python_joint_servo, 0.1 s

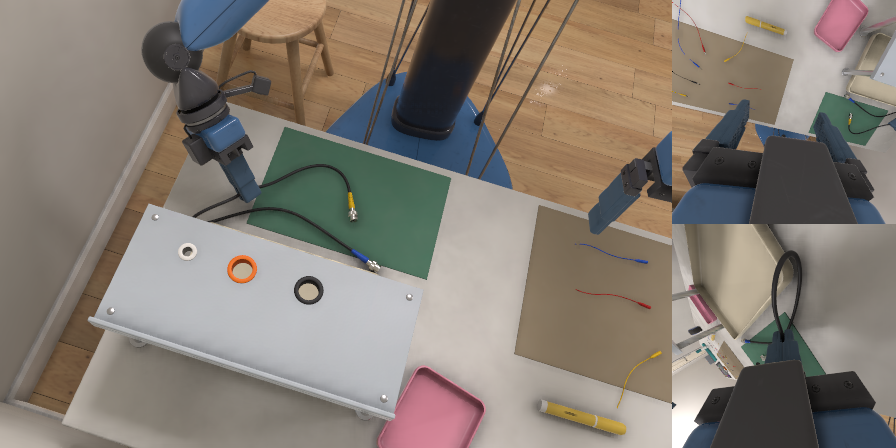R joints 36 10 60 42 -73 -12, 477 -331 842, 40 50 -77, -47 -60 -64, 4. L joints -10 15 106 0 -110 10, 535 136 1077, 18 -3 -98, 0 -100 3, 94. Torso joints 845. Camera 837 -203 1613, -40 1 -92, -18 98 9
right.servo_j([0.636, 0.169, 1.048, 0.735, -1.279, -0.210])
right.gripper.move(0.004)
left.servo_j([-0.174, 0.258, 1.844, -0.001, -1.918, 0.172])
left.gripper.move(0.094)
torso.move(0.845)

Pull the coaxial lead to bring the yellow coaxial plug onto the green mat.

right.gripper.move(0.000)
